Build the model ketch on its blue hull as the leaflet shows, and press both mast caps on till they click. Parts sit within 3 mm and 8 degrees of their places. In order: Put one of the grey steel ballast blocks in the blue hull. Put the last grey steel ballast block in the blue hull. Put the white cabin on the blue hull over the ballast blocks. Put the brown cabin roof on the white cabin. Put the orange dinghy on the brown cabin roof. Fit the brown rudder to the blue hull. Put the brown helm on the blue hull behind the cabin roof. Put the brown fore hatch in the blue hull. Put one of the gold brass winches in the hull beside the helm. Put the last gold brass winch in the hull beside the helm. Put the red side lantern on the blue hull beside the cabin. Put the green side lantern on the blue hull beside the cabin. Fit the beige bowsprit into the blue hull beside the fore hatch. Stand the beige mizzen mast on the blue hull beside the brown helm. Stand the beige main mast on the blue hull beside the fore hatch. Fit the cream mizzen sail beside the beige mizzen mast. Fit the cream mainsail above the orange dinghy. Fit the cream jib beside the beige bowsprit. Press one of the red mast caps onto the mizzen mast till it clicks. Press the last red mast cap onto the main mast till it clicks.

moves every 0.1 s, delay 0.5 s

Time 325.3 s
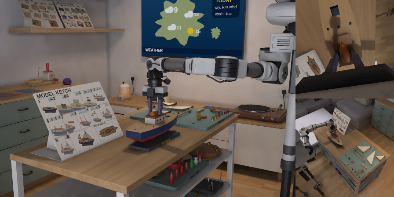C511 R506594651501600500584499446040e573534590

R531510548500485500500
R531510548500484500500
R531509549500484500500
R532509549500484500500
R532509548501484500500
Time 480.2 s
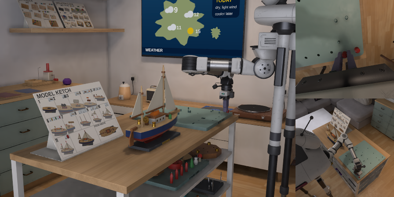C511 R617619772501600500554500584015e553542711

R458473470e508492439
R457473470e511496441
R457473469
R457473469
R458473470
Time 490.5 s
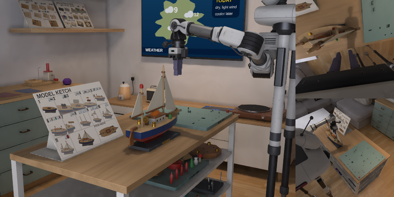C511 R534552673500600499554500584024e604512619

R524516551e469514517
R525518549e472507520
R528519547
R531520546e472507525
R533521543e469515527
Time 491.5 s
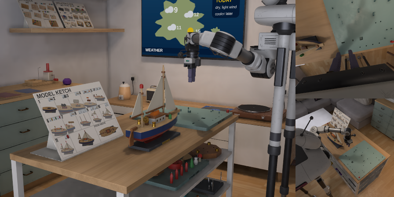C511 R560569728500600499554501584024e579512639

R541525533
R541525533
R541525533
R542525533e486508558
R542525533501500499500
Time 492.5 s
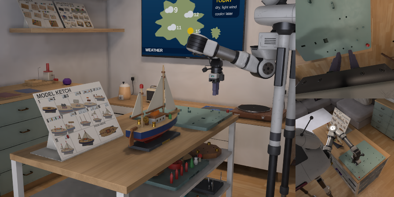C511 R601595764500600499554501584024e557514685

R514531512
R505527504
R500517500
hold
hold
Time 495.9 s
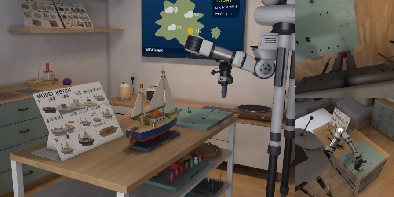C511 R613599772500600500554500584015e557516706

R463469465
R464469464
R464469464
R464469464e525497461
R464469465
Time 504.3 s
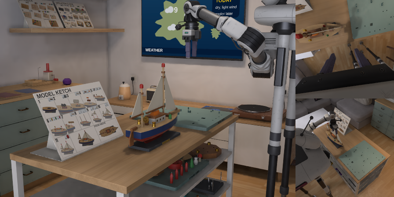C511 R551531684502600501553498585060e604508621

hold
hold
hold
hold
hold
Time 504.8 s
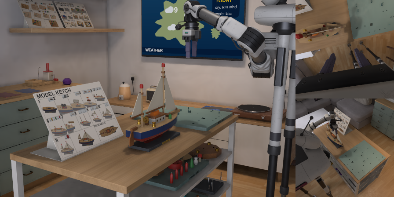C511 R551531684502600501553498585060e604508621

done
